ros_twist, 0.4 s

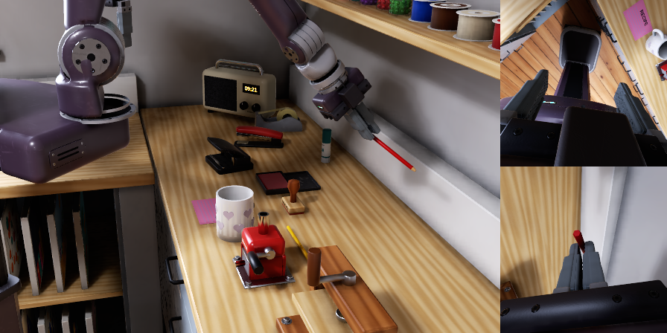R 393 -568 261, 40 -47 -79, 70 -39 59, 7. L 286 -5 398, 0 0 -100, 0 -100 0, 94. Camera -677 -944 645, 79 48 -38, 52 -86 0

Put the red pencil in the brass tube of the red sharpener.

right_twist: {linear: {x: -0.093, y: 0.100, z: 0.116}, angular: {x: 0.71, y: -0.63, z: -0.60}}
right_gripper: {position: 0.000}
left_twist: {linear: {x: 0.000, y: -0.001, z: 0.000}, angular: {x: 0.00, y: 0.00, z: 0.00}}
left_gripper: {position: 0.094}
